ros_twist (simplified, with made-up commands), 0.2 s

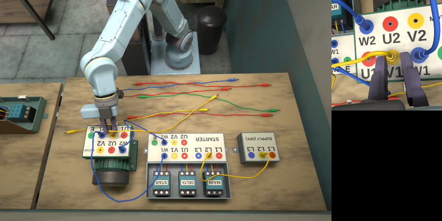R -176 -555 183, 4 -66 -75, -100 -8 1, 17. Base. Camera 13 -753 779, -3 40 -92, 100 -1 -4

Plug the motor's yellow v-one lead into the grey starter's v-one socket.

twist: {linear: {x: 0.007, y: 0.056, z: 0.068}, angular: {x: 0.00, y: 0.00, z: 0.00}}
gripper: {position: 0.017}
cmd_vel: {linear: {x: 0.000, y: 0.000}, angular: {z: 0.00}}
